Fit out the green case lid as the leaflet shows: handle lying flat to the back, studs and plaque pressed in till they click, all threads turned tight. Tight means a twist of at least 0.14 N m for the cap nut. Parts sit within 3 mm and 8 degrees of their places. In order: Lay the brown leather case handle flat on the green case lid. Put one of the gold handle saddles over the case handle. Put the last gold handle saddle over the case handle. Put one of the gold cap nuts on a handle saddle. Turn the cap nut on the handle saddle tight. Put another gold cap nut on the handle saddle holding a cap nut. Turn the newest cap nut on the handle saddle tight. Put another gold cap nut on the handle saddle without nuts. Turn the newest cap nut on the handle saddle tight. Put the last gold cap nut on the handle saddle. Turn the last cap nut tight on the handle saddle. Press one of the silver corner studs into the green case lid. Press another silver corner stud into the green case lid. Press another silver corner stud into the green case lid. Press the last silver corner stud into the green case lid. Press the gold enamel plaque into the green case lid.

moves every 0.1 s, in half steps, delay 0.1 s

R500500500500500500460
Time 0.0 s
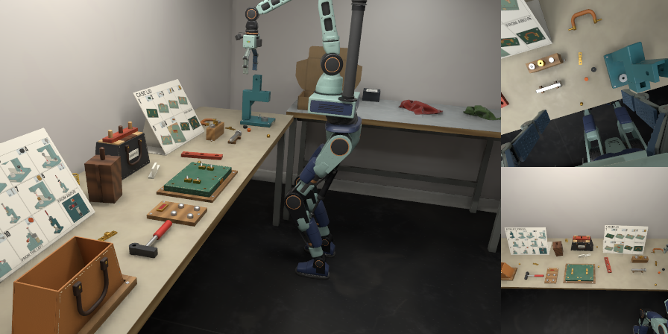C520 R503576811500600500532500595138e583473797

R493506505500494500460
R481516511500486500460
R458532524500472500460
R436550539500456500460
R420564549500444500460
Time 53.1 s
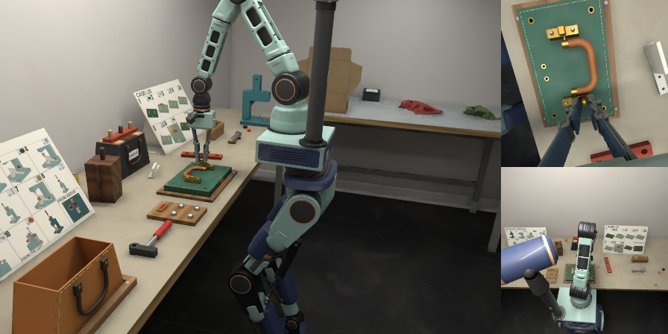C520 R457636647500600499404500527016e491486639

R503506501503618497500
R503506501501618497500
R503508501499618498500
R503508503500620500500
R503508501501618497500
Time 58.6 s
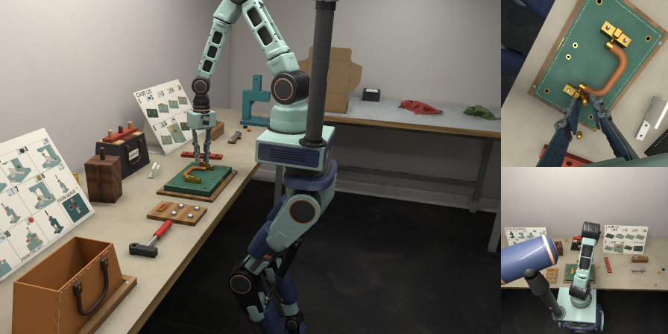C520 R457636648500600500422500437024e493487645

R500500500501476502500
hold
hold
R500502500500502500489
hold
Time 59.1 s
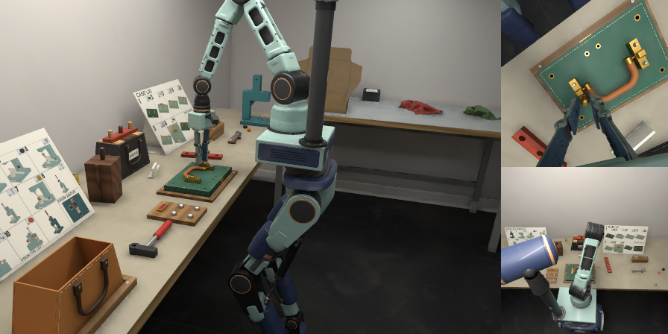C520 R457636648500600500445500417024e495487648

R500500500
hold
R501500502500508500500
R502500499499550498500
R502502499499594498500
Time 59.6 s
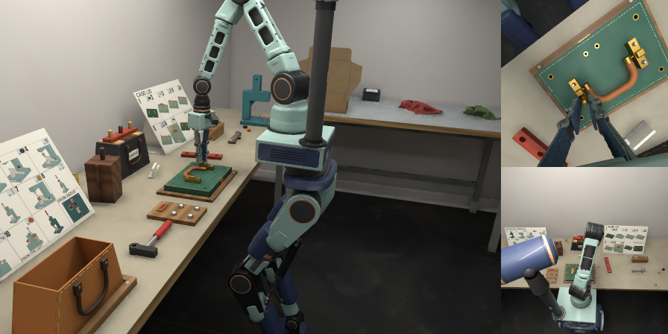C520 R457637648500600500443500418017e494487648

R500502500500614500500
R500502500502618499500
R500502500501618497500
R500504500499618498500
R500504500500618500500e483500460
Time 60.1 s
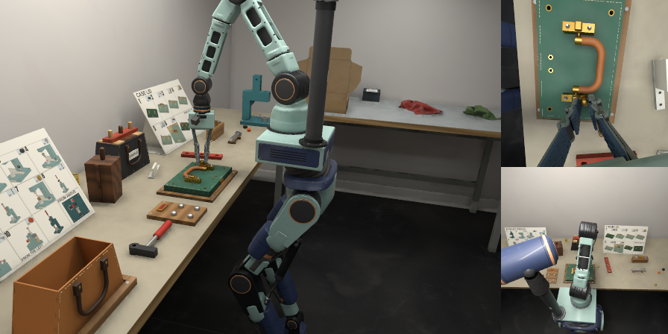C520 R457637648500600500400500505017e491486640

R500504500502618499500
R500504500502618499500
R500504500502618499500
R500504500500618500500
R500504500500616500500
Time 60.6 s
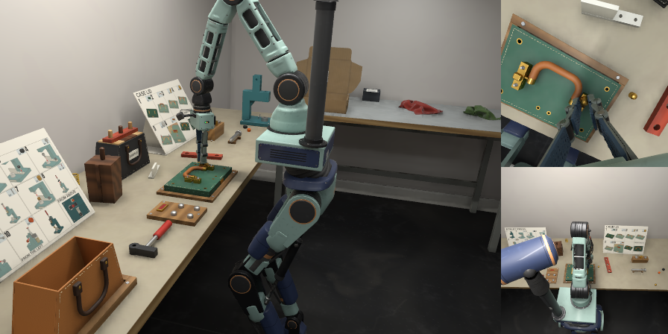C520 R457636647500600500463500593017e487486630

R500504500502616499500
R500504500501616497500
R500504500500614500500
R500504500500618500500
R500504500502618499500
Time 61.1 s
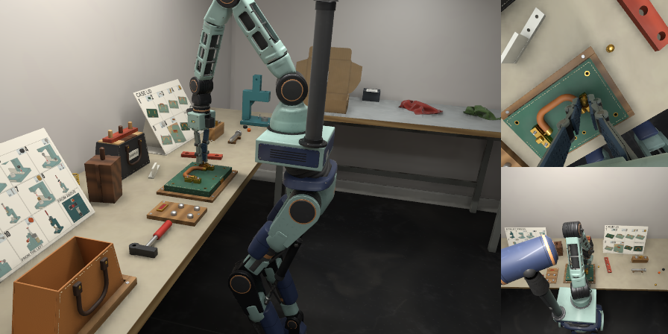C520 R457637647500600500567500574017e484487621

R500504500502616499500
R500506500502616499500e481518454
R500506500500618500500
R500506500502618499500
R500506500502616499500
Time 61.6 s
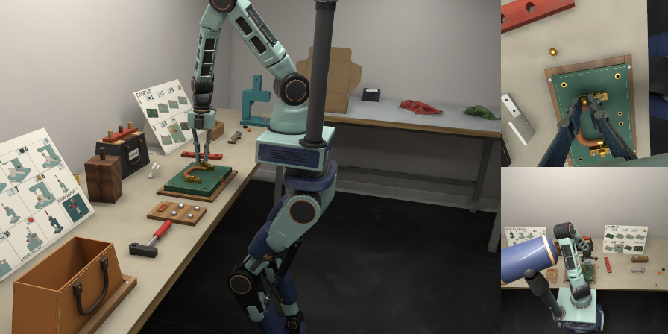C520 R457636647499600500596500472016e480491610

R500506500502616499500e477526451
R500506500500618500500
R500506500502618499500
R500506500501618497500
R500506500502620499500e483534455
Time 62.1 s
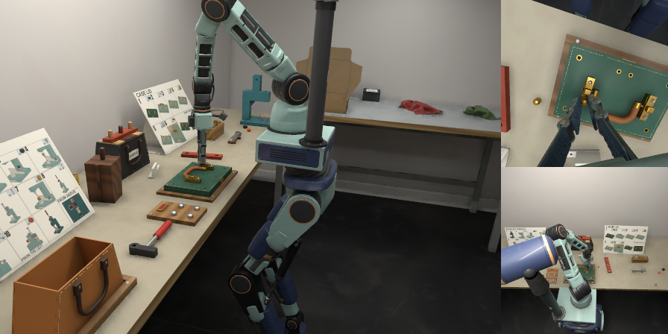C520 R457636647499600500517500401016e475496598

R500506500502608499500
R500504500500566500500
R500502500500524500510
R500502500500502500508
hold
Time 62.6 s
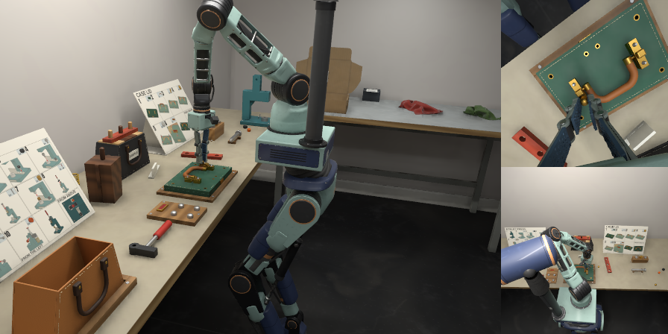C520 R457636647499600500444500417017e473501590

hold
R502500499500492500500
R502498499500450500500
R500496500500404500500e511480524
R500498500500384500500
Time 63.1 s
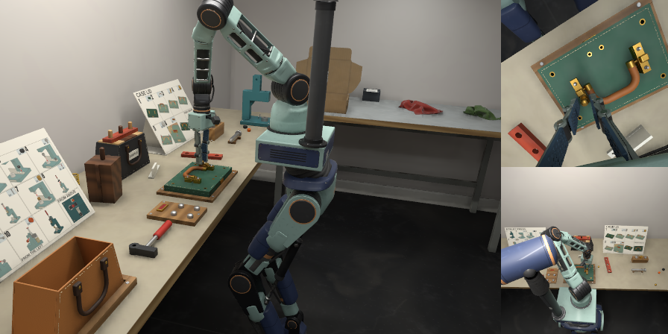C520 R457637647500600500458500409024e474500592

R500500500500382500500
R500500500500382500500
R500500500499384498500
R500500500499384498500
R500500500500382500500
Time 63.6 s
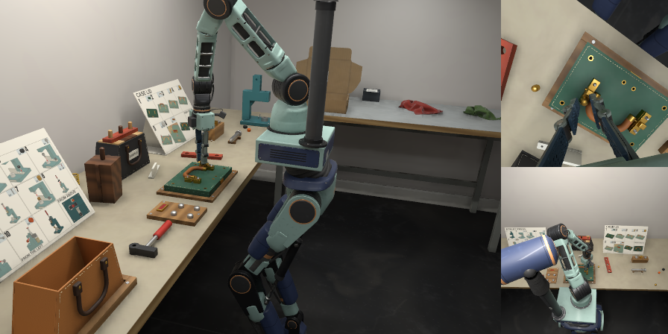C520 R457636647500600500563500422024e477494602

R500498500498384501500
R500500500498382501500
R501500502500384500500
R502500499500382500500e513490534
R499500498498382501500
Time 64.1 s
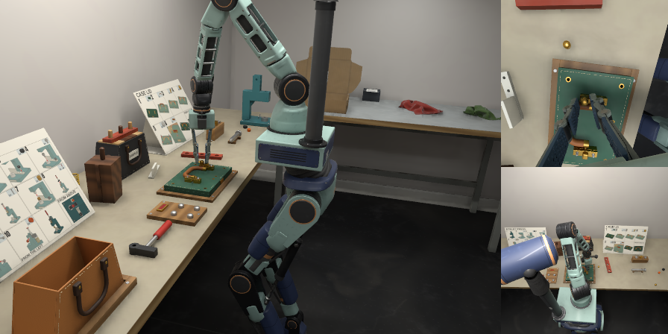C520 R457636647500600500597500523024e482489615

R500500500500382500500
R501500502500382500500
R500500500500382500500
R500500500499384498500
R500500500499384498500
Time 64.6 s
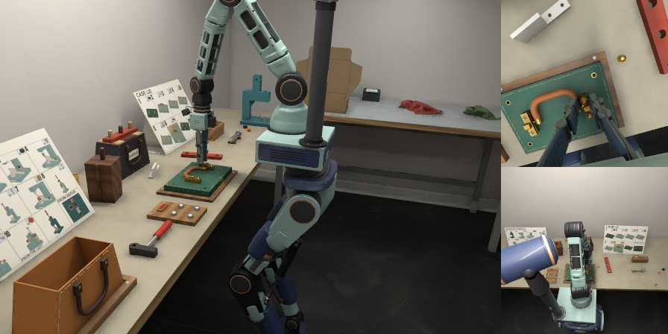C520 R457636647500600501521500598024e486486625

R500500500498384501500
R500498500498384501500
R500498500500384500500
R500500500500384500500e510500526
R500502500498384501500
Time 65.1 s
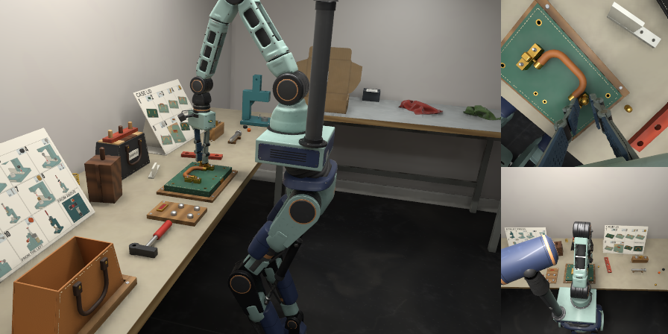C520 R457636647500600500421500561024e489486634

R500500500498382501500
R500500500500382500500
R500502500500384500500
R500502500498384501500
R500502500499392503500e511506530
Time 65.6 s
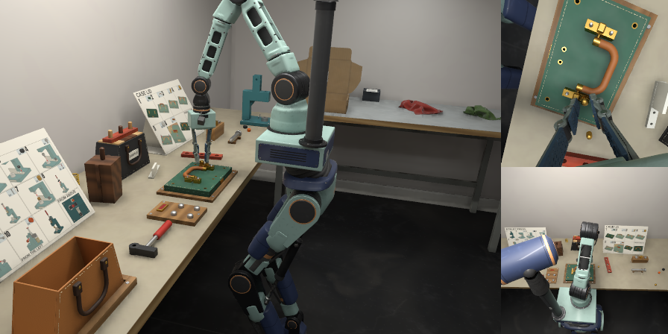C520 R458636647500600501410501456024e493486643

R500502500501432502500
R499502498500476500500
R500500500
hold
R500500500500502500488
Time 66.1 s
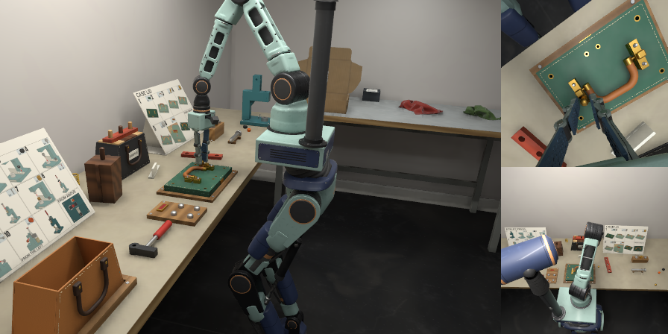C520 R458637648500600500445500416024e494487648

hold
R500500500500500500500
hold
R500500500500508500500
R500500500500550500500
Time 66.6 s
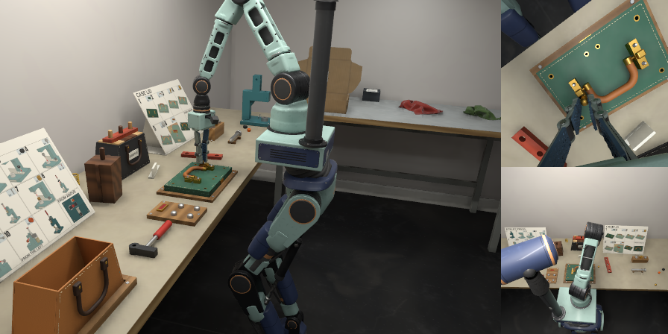C520 R458637648500600500445500417016e494487647

R503500501500594500500
R503502501500612500500
R503502501500618500500
R500502500501620497500
R500504500501616497500
